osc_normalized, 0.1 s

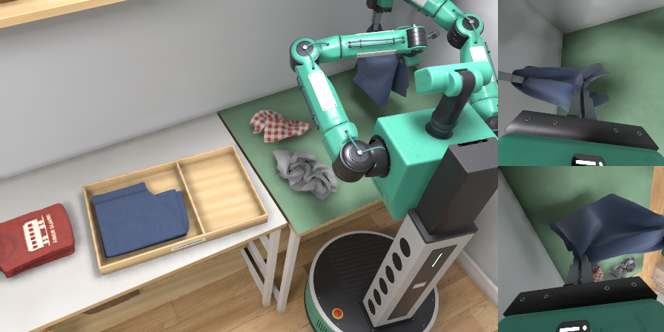R 707 -108 1130, -23 8 -97, -97 -11 22, 3. L 493 -128 1125, 53 -30 -80, -85 -9 -53, 4. Base. Camera -727 818 2166, 62 -18 -76, -25 -97 3

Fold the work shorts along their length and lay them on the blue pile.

[0.000, 0.000, 0.000, 0.000, 0.000, 0.000, 0.98, 0.000, 0.000, 0.000, 0.000, 0.000, 0.000, 0.97, 0.000, 0.000, 0.000]
